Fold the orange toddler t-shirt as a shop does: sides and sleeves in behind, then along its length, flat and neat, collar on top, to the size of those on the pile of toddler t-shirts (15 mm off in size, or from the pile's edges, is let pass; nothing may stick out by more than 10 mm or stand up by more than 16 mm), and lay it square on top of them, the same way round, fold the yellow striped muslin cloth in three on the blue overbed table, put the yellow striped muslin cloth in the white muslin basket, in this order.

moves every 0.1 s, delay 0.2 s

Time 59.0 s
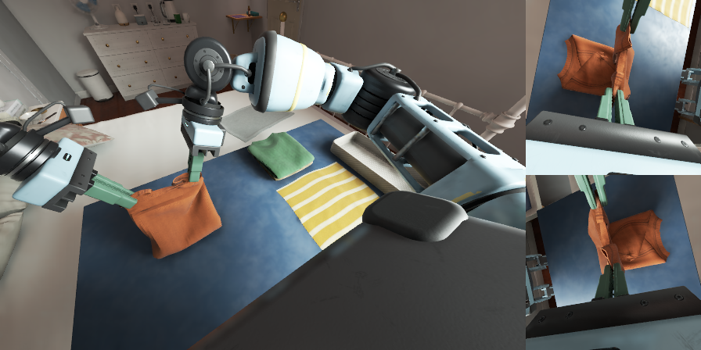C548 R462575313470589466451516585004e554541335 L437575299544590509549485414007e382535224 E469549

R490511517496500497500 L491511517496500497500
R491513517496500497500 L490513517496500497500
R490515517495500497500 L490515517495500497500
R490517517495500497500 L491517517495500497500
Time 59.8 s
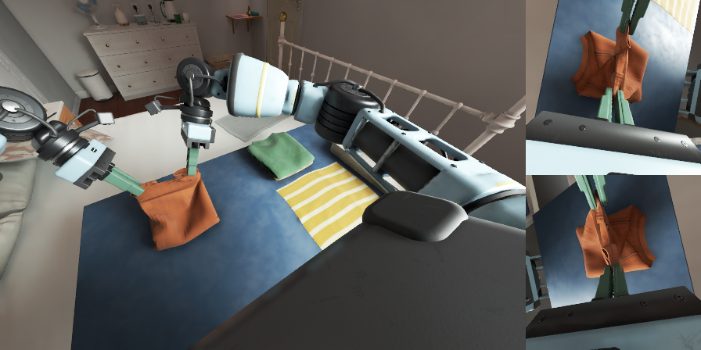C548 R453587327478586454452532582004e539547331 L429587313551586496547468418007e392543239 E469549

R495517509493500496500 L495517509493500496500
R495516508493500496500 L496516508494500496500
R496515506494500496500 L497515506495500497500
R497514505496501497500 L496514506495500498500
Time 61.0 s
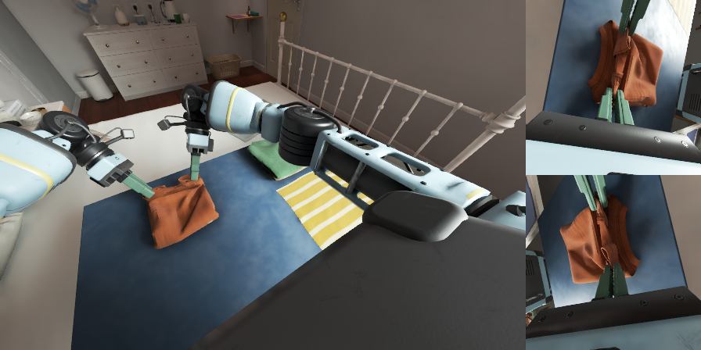C548 R450600334486579440457550575004e521553323 L426600320559579482543450425007e410550255 E469549

hold
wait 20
R500500500500500500518 L499500500500500500515
R499498502501500500500 L498498502501499500500
R497497505502500500500 L498496504
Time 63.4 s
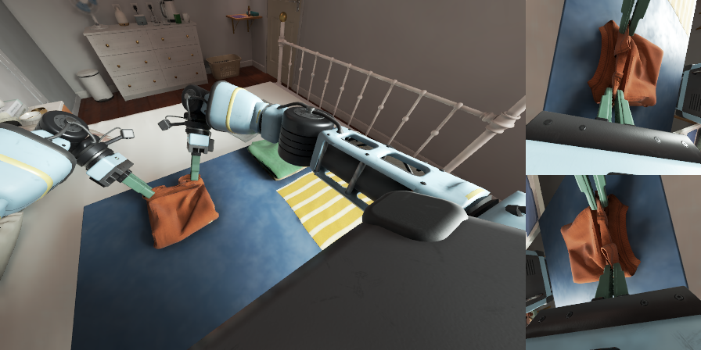C548 R450600333486578440457550575009e521553323 L426600320559579482543450425012e410550255 E469549

R495497507504500502500 L496497507503500502500
R494499509506500503500 L495500510506500504500
R494502512508500505500 L494502512509500505500
R493504513511500506500 L492504512511500506500
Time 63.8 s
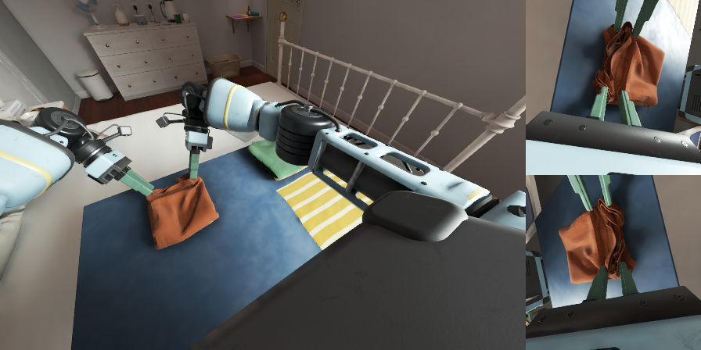C548 R448599336484581444456544578022e520551322 L424599323557581486545455423022e411549255 E469549

R493505513512500507500 L492505512512500507500
R493505511512500507500 L494505511512500507500
R495504509511500506500 L495504510511499506500
R496501508510500506500 L495502508510499506500
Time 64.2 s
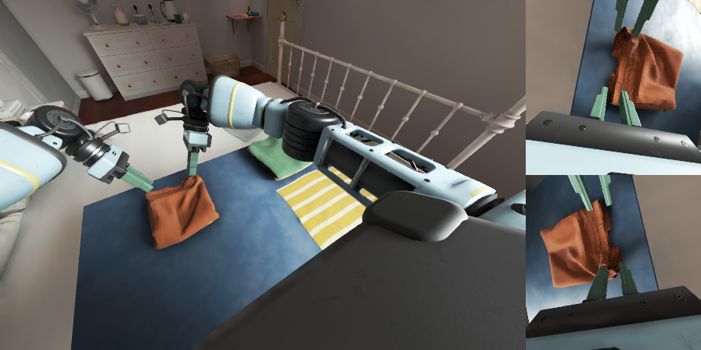C548 R445601342475588458452526583022e525551325 L421601328548587501548474416022e405548251 E469549

R498495507508500505500 L495495504507500504500
R500488504505500503500 L496488502505500503500
R501481502503500502500 L498481500504500502500
R503477500502500501500 L499477497
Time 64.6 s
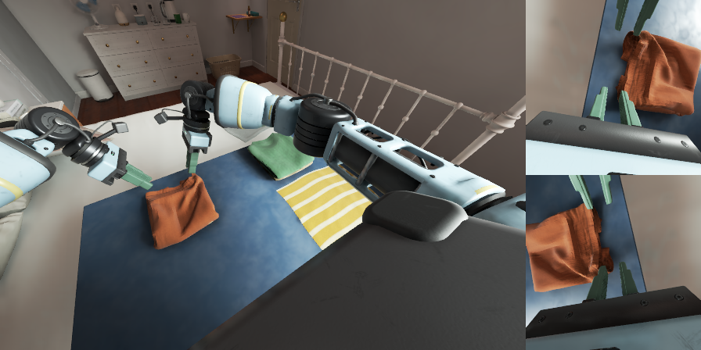C548 R444599344469590469450513586022e530550328 L419599330543590511550487414022e400547247 E469549

R505475497502500501500 L501476494502500501500e490484492
R506478494502500501500 L502477492
R506483494 L502483491501500501500
R505489495 L501489493
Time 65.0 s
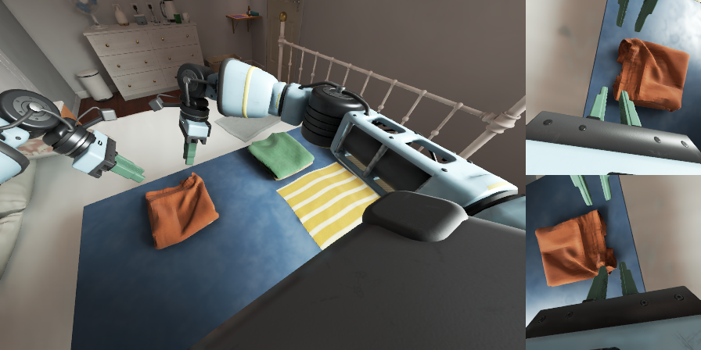C548 R446589343468590472450509586022e535545330 L419589328541590514550491414022e395540243 E469549

R503495497 L500495496
hold
hold
B500499499
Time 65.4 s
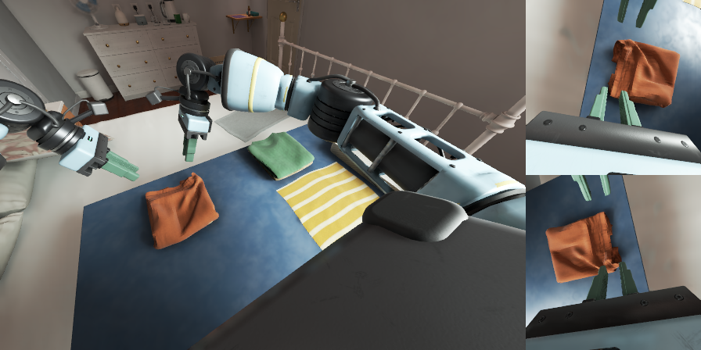C548 R447586342468590472450509586022e537544331 L419586326540590515550491414022e393539240 E469549

B500495492
B500487481
B500479471
B500476467
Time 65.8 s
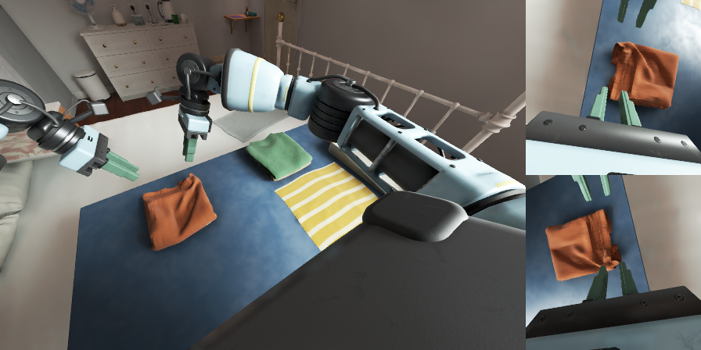C548 R448586342468591472450509586022e538544331 L420586326541590515550491414022e394539241 E469549

B500479470
B500487481
hold
hold
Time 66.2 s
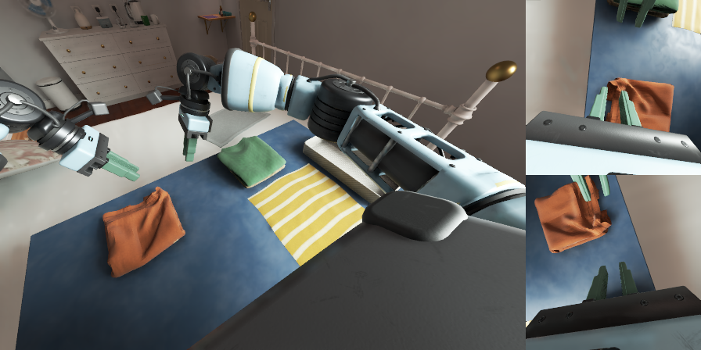C548 R447586342467590472450509586022e536544331 L419586326540590514550491414022e393539240 E468549

R498500499
hold
hold
hold
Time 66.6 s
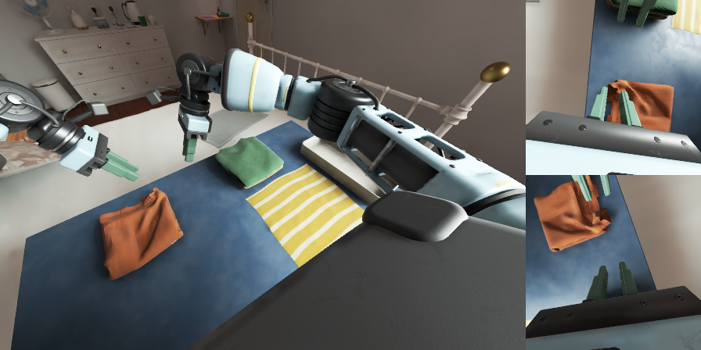C548 R447586342468590472450509586022e537544331 L419586326540590515550491414022e394539241 E469549

L500500500
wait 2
R503500497502497500520 L499499499499496501520
R506499493505494500500 L497499499498492502500
R507499491506493500500 L496499498498490502500
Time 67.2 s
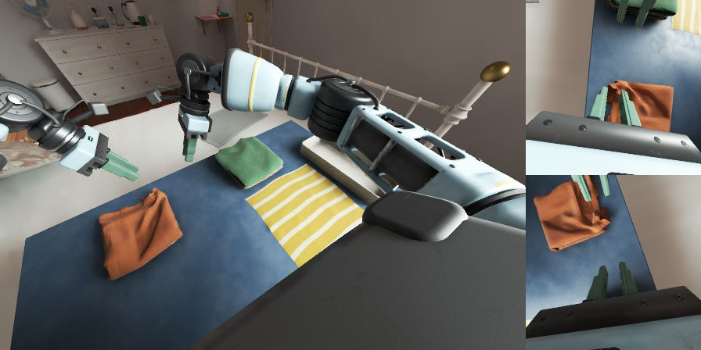C548 R447586342468590472449509586022e538544331 L420586326540590515551491414022e393539240 E469549

R507499491506492499500 L496499498497489502500
R508499491507492499500 L496499498497488503500
R508499490507492499500 L496498499497488503500
R508499490507491499500 L497498499497488503500
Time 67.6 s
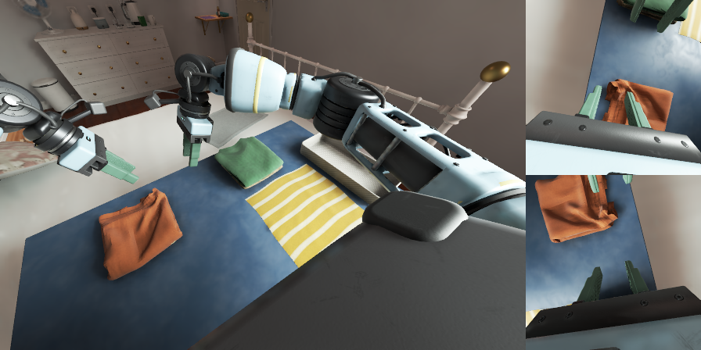C548 R450586338471593477440501580042e541543332 L418586325535592517564490424042e392537238 E469549

R508499490508490500500 L497499498497487503500
R509500489508490500500 L497499498496486503500
R509500488508490499500 L497499499496485503500
R509499489509489499500 L497500499496485504500
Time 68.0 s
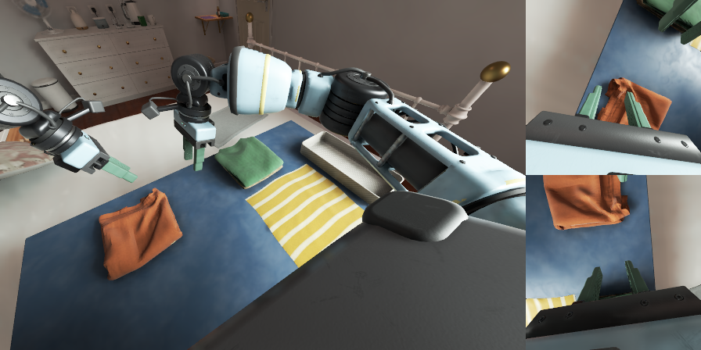C548 R454586333474595484429493570042e545541333 L417585324527594519578490438042e391534237 E469549

R508499489509489499500 L497499499496485504500
R508500489509488499500 L498499499496484504500
R508500489509488499500 L499500499496484503500
R509500489510488499500 L499500499496483504500
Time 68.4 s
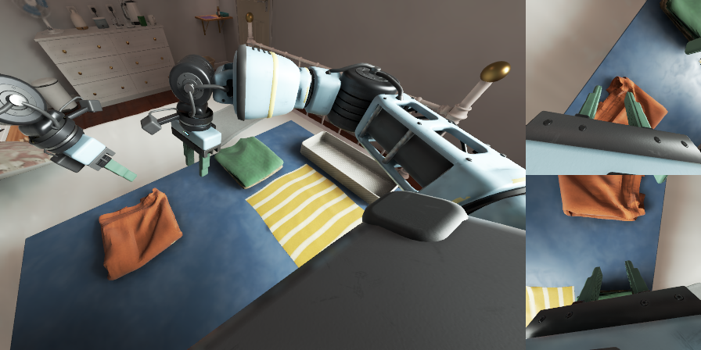C548 R458585328477597493419485556042e547539334 L415585324518597518590491458042e392531238 E469549

R508500489510488499500 L499500499496483504500
R507500488509487499500 L500500499495483503500
R506500487509485500500 L501500499495483502500
R505501486509484500500 L502500500495483502500
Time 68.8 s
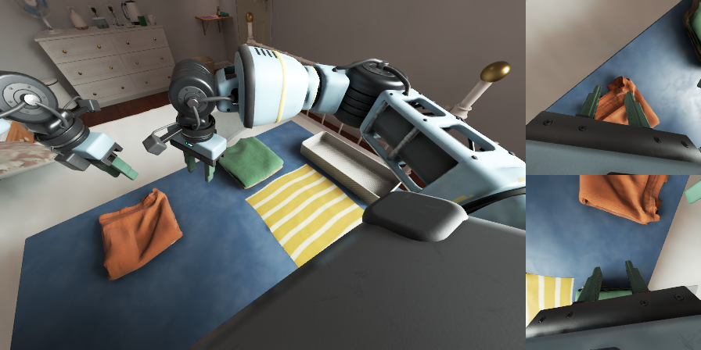C548 R461585323479598503410479538042e549537334 L415585323508598516598494483042e394528240 E469549

R504501485509485500500 L502501499495483502500e509492507
R501501483509485500500 L503501499495483502500
R499502482509484499500 L504501499496483502500
R498503483509485499500e492492498 L505502499495484501500
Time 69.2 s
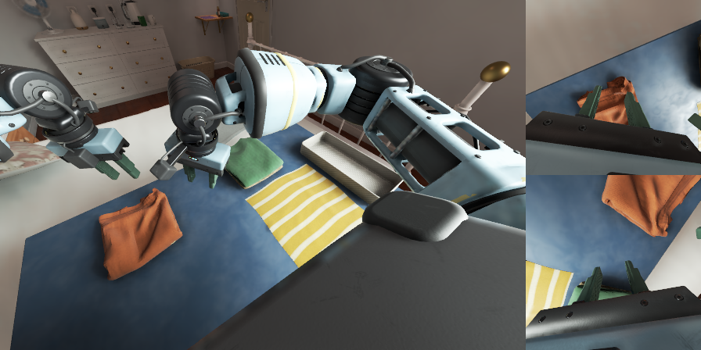C548 R464586317477597512404475513042e549536334 L416585323502600509600497509042e398525243 E469549

R497502484509485500500e493492498 L505502498495484501500
R495502485509485500500 L505502498495484502500
R493503486508485500500 L505502498496485502500
R492504488508486500500 L506504498497488502500
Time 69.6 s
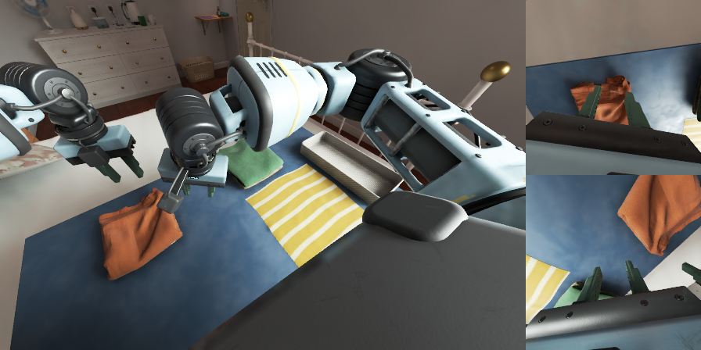C548 R463587310474594519404476486042e546533333 L418586323499600502594500534042e402525246 E469549

R491503490507487500500 L506503498498491502500
R490503491506489500500 L507504497499494503500
R489503492505492500500 L508504497500496503500
R488504491505493500500 L509505497500496503500
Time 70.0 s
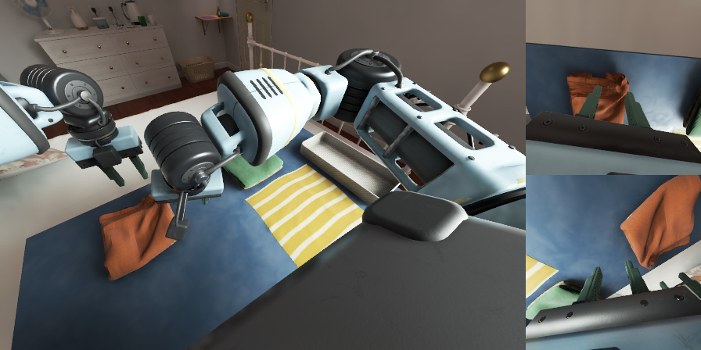C548 R459589305469592524409479464042e541533332 L420588322495600498587505549042e404524248 E469549

R488505491504493500500 L509506497500496503500
R488506491504493500500 L509506497499497503500
R487505492504494500500 L509506497499498503500
R487505492503494500500 L510506497500498503500
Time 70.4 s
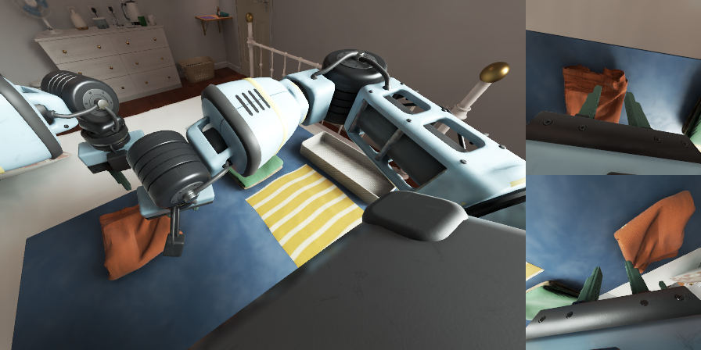C548 R454591301466590527414482453042e535533330 L424590320491600497583509554042e405524249 E469549

R488506492503494500500 L510506497500497502500
R489506493503495500500 L509505498500497502500
R489504494503495500500 L507505498500498502500
R493502496 L504503498
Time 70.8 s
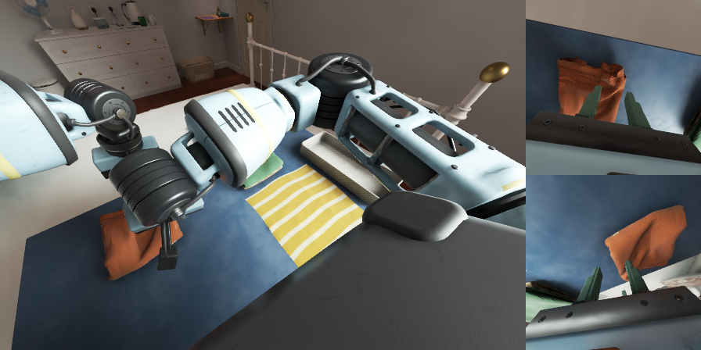C548 R449593297464589528418485444042e529534327 L428593319487599496581512558042e407524251 E469549

R498501498
hold
hold
R500502501 L500503500
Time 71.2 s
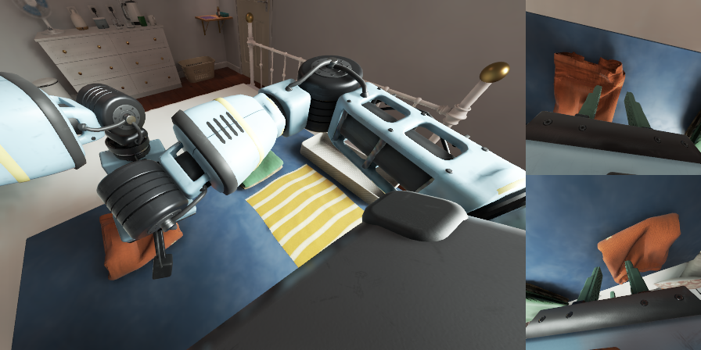C548 R446594296463588529420486441042e527535327 L430594318486599496580514558042e407524251 E469549

R500504501 L500505500
R499507501 L500507500
R499508501 L500509501
R499509501 L499510500
R499509501 L499511500500499501500
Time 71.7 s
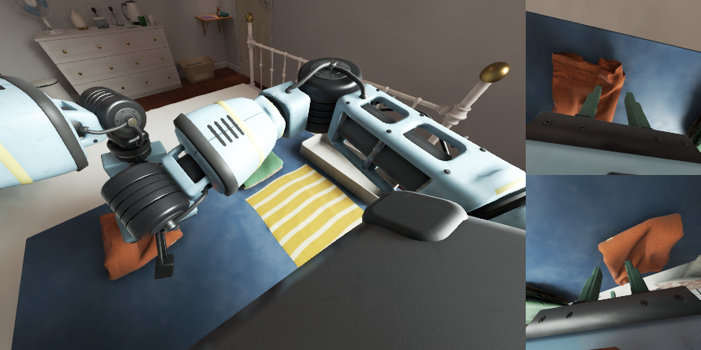C548 R446596296463588529420486441042e527536327 L430596318486599496580514558042e407525251 E469549

R498509500 L499511500
R499510500 L500511501500500500500
R499509501 L499510500
R499508501 L499509500
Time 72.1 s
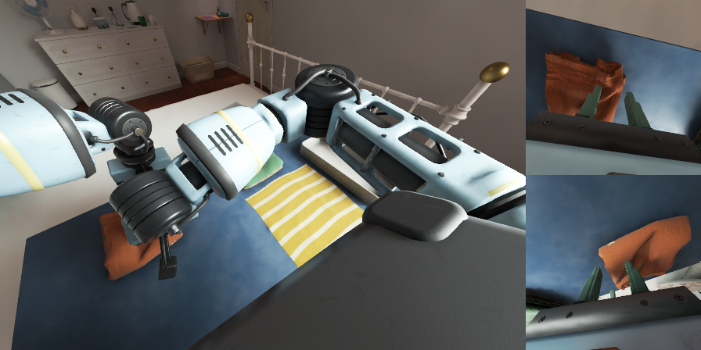C548 R445600297463588529420486441042e526539327 L429601318485599496579514559042e408528252 E469549

R499506500 L499507500
R499505500 L500506500
R500503500
hold
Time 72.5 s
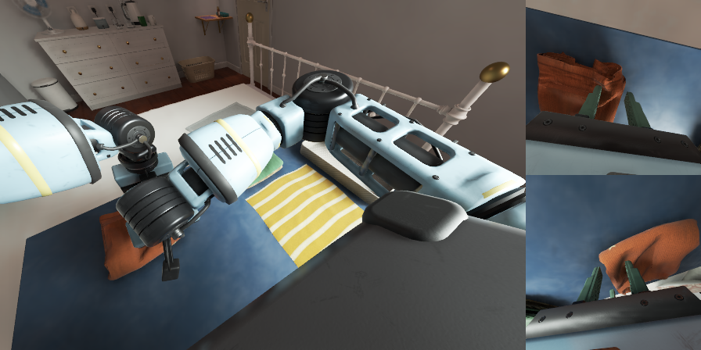C548 R445603297463588529420486441042e526540326 L429604318486599496580514559042e407530252 E469549

hold
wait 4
R499501501 L500501500
R499502501 L499503500
L499504500
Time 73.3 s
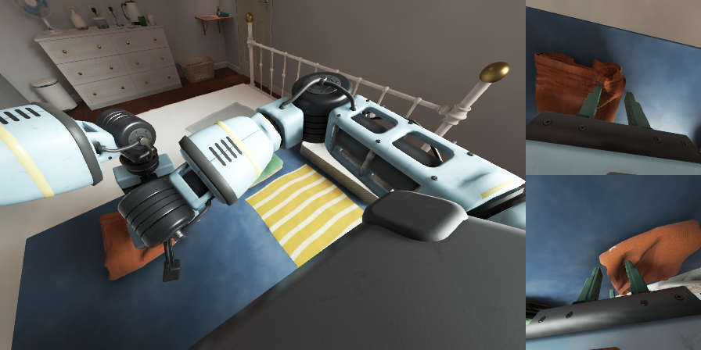C548 R445604297463588529420486441042e526541327 L429605318486599496580514559042e407530252 E469549

R499502501 L499503500
R499502501 L500503500
L500504500
R500501500 L500504500
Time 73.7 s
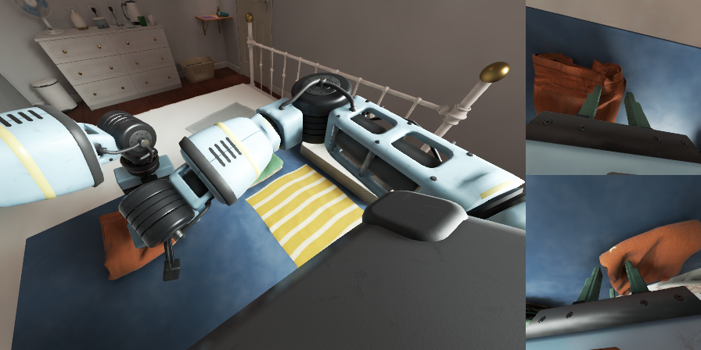C548 R445605297463588529420486441042e526541326 L429606318486599496580514559042e407531252 E469549

R499502500 L499503500
R499502501 L499503500
R499502501 L499503499
hold
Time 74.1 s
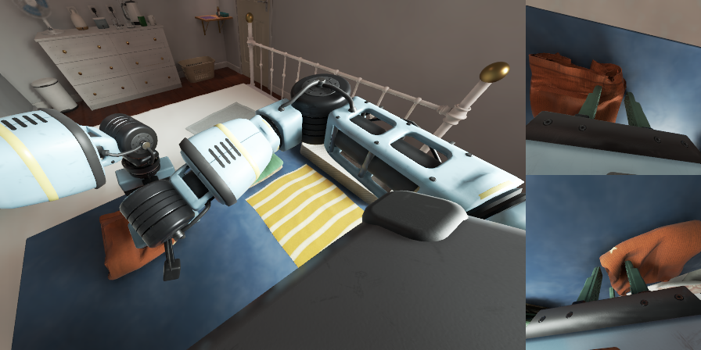C548 R444605297463588529420486441042e526542326 L429608319486599496580514559042e407532252 E469549

L500502500
hold
hold
hold
R500501501
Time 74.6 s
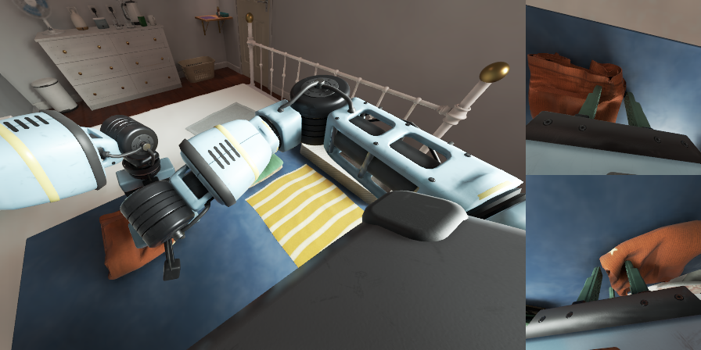C548 R444606298463588529420486441042e526542326 L429608318485599496580514559042e407532252 E469549

R499502501 L500502500
L500503500
hold
R500501501
R499502501
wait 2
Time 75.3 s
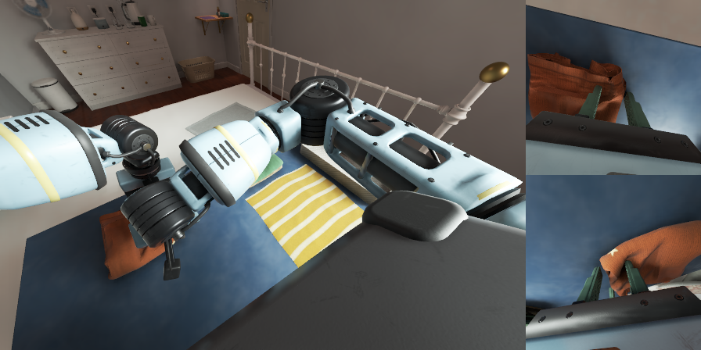C548 R444606298463588529420486441042e525542326 L429608319485599496580514559042e407532253 E469549

hold
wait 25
R500501500501501499497 L499503500500500500497
L499503499
R499502500500500500497 L498503499499500500500
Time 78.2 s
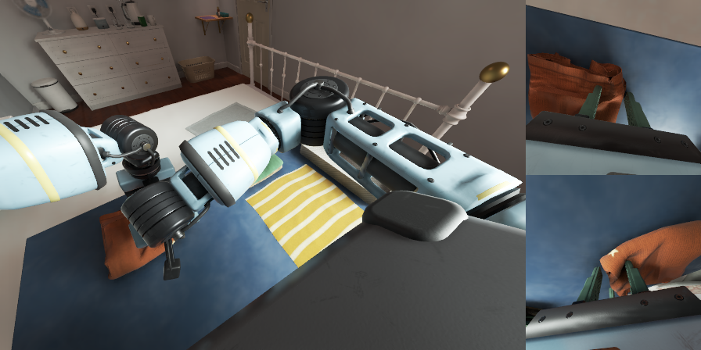C548 R444606298463588529420486441039e525542326 L429608319485599496580514559042e407532253 E469549

R498503500499500501500 L498503499499500501497
R498502500499500501497 L498503499499500501500
R498501499499500501500 L498502499499500501497
R498502500499500501497 L498503498499500501500
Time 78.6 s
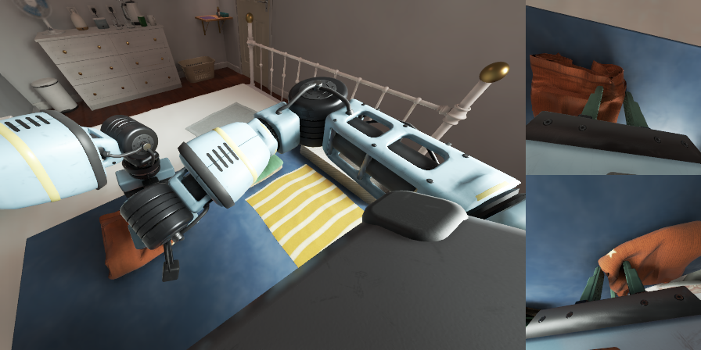C548 R443607297462588529420485442033e525543326 L428608318484599495579516559037e407532253 E469549

R498502500499500502500 L498503499499500502497
R498502500498500502497 L498503498498500502500
R498502499498500502500 L498503498498500502497
R498502499498500502497 L497503498498500503500
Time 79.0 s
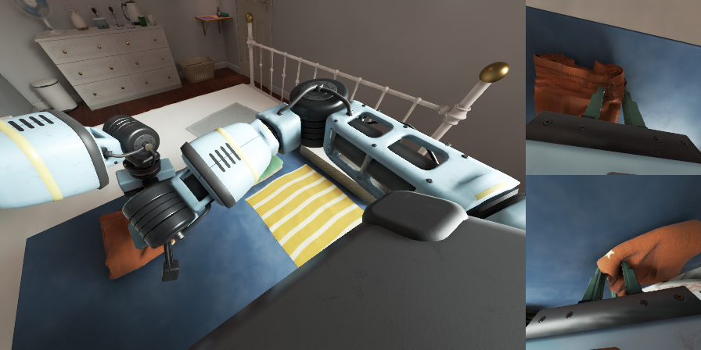C548 R443607297460587527421481442028e526543327 L428608318482598493579519558032e408532253 E469549

R498502499498500502500 L497503498498500503497
R498502499498500503497 L497503498497500503500
R497502499498500503500 L497503498497500503497
R497502499498500503497 L497503498497500504500
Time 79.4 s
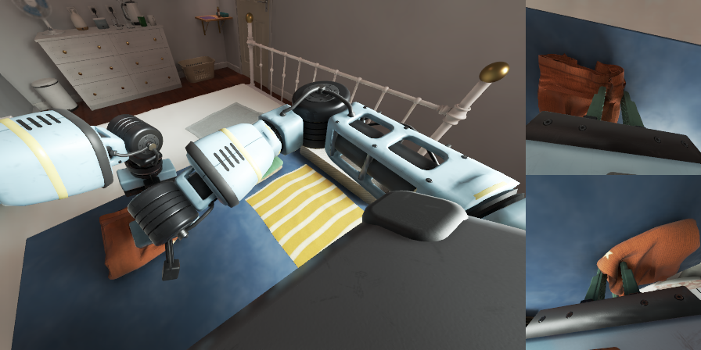C548 R442607297457587525421477443023e527545327 L427608317478597491578523558028e410531254 E469549

R498502499497500503500 L497502498497500504497
R498502499497500503497 L496503497497500504500
R497502499497500504500 L496502498497500504497
R497502499497500504497 L496502498496500505500
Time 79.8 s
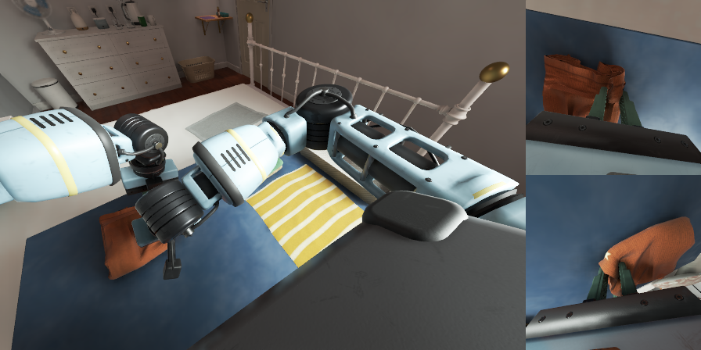C548 R441607296453585522422471444019e529546328 L426608317474596487577529557024e412531256 E469549

R498502499 L497502499497500504497
R499502499499500501497 L498503499
L498503499500500500497
R499502499500499500497
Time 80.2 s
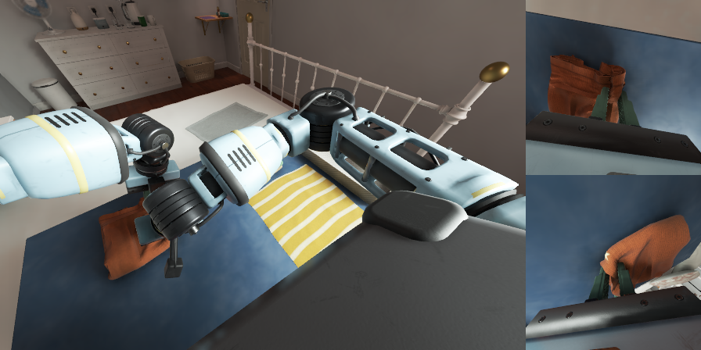C548 R441607296449584520423467445015e531548329 L426608316469594484576534556019e415532257 E469549

L499502500500500500497
R499503500499500500497
L500502500500500500497
R499502500500500500497
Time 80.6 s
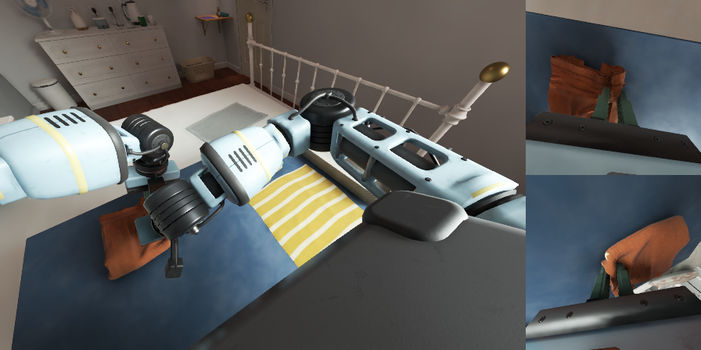C548 R441607296449584519424466445013e531548329 L426608316470594484576534556015e415532257 E469549

L500502500500500500497
R500503499500500499497
L500502500500500500497
hold
R500502500500499500496 L500502500500500500495
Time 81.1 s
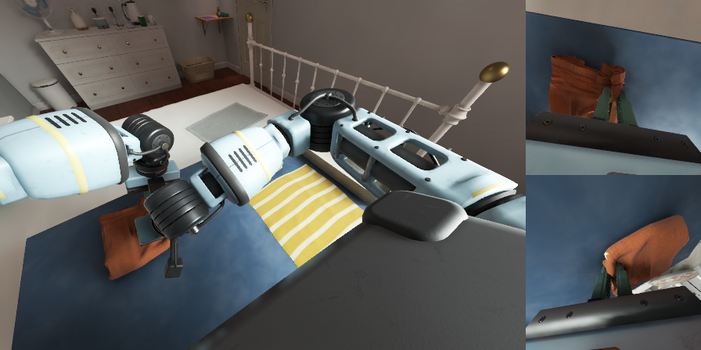C548 R441607296449584519424466445011e531548329 L426608316469594484576535556013e415532257 E469549

R499500500 L500499500
R499497499 L499495500
R499492498 L499491499
R498488498499500499497 L498488499501500499497
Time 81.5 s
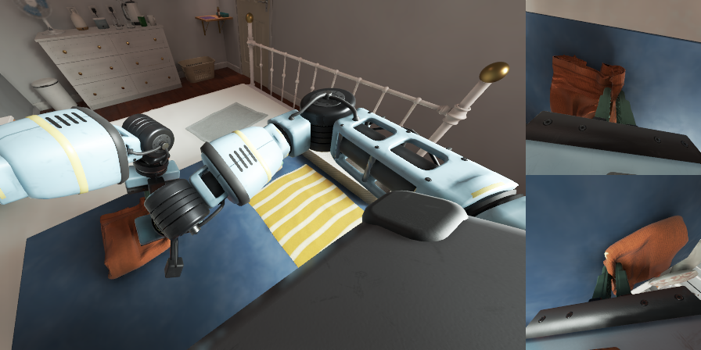C548 R440606296449584519424466444009e531547329 L425607316469594483575535556011e415531257 E469549

R497486498 L498486498501500499497
R497485497500499500500 L497484498501500500497
R496484496501499499500 L497484497501500499500
R495483496501500498500 L495483497501500498500
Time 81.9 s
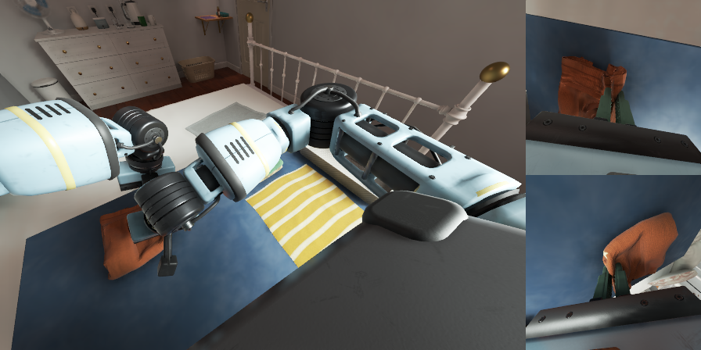C548 R440601295449584519424466445008e530544328 L425602315470594484576534556009e413527255 E469549

R494482496502500497500 L493482496502500497500
R493482495502500497500 L493482495502500497500
R493481495502500497500 L493481494502500497500
R493480494502500497500 L494481495502500497500
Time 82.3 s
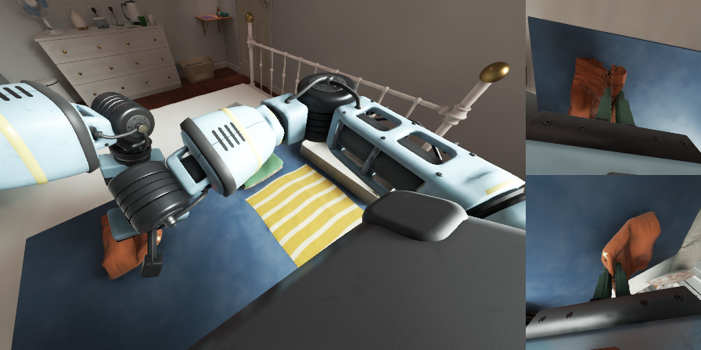C548 R437594293452585520423470443007e526538326 L422594314473595487577530557009e408523251 E469549

R494480496503500496500 L495480496502500496500
R496480496503500496500 L496480497503500496500
R497479497503500496500 L496479498503500496500
R498479498503500495500 L497479498503500495500
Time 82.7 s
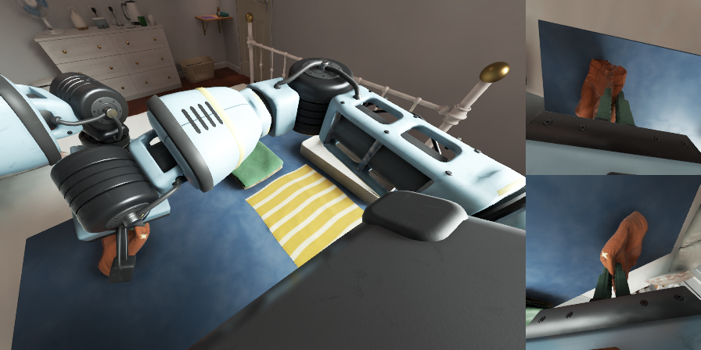C548 R435585292456587524422476442007e521532323 L420586312478597490578524558009e403519246 E469549

R498479499504500495500 L498480498503500495500
R498480499504500495500 L499480499504500495500
R499481499503500495500 L499480499504500495500
R500482499503500495500 L499482499504500495500
